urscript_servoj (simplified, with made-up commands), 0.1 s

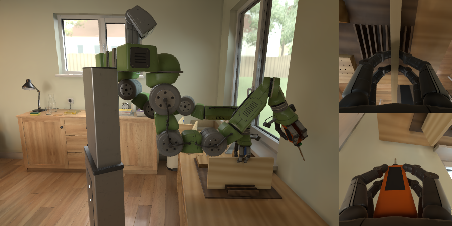R joints 25 7 68 66 55 -138 -41, 589 -420 1102, 53 -19 -83, 34 94 1, 29, tips 19 -22 145, 18 23 144, -18 26 146, -18 -25 146. L joints -39 54 31 6 36 -110 135, 562 -189 909, 0 0 -100, -49 -87 0, 8, tips 18 10 146, 18 -13 146, -18 -13 146, -18 11 146. Torso joints 684. Base. Camera -261 -839 1362, 49 85 -20, 87 -50 1
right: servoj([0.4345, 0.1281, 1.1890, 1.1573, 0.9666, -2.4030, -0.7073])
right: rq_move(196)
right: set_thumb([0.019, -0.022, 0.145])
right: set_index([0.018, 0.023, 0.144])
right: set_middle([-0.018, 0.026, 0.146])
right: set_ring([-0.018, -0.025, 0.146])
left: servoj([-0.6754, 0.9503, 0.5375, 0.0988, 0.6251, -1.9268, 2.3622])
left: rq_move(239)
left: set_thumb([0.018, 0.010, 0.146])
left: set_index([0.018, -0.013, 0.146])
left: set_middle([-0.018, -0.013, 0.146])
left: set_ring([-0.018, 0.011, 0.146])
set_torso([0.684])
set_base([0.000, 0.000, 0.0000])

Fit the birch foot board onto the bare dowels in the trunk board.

right: servoj([0.4345, 0.1286, 1.1981, 1.1527, 0.9729, -2.4118, -0.7007])
right: rq_move(226)
right: set_thumb([0.018, 0.012, 0.127])
right: set_index([0.020, -0.026, 0.108])
right: set_middle([-0.016, -0.024, 0.118])
right: set_ring([-0.016, 0.025, 0.115])
left: servoj([-0.6758, 0.9392, 0.5755, 0.1076, 0.6512, -1.9777, 2.3895])
left: rq_move(255)
left: set_thumb([0.018, -0.026, 0.120])
left: set_index([0.018, 0.036, 0.106])
left: set_middle([-0.018, 0.036, 0.106])
left: set_ring([-0.018, -0.036, 0.108])
set_torso([0.682])
set_base([0.000, 0.000, -0.0004])
